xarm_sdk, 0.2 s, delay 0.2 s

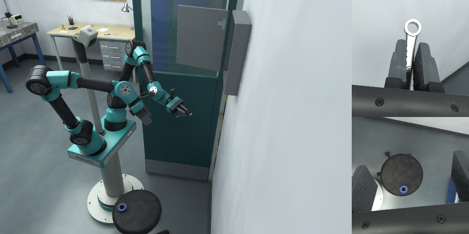R 501 -214 1255, 62 4 -79, 44 -85 30, 94. L 643 -27 1212, 92 -36 -15, -39 -87 -30, 12. Camera 951 -1061 1956, -27 76 -59, 94 35 2
right.set_servo_cartesian([501.4, -214.4, 1255.1, 159.2, -32.7, 39.0])
right.set_gripper_position(850)
left.set_servo_cartesian([642.9, -27.3, 1212.5, -116.7, -70.4, -85.7])
left.set_gripper_position(111)

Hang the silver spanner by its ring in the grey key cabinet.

right.set_servo_cartesian([501.6, -214.5, 1255.0, 159.2, -32.6, 39.0])
left.set_servo_cartesian([668.8, 30.5, 1319.1, -86.8, -74.1, -105.6])
left.set_gripper_position(0)
